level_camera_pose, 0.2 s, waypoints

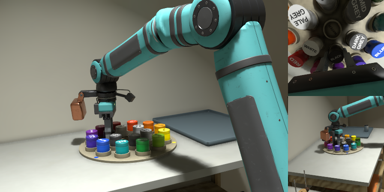R -136 321 1107, 0 100 0, -1 0 -100, 40. Camera 362, -1 17 99, 100 5 0
R466580527500600500499500400040

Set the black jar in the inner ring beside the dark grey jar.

R466580527500600500499500400052
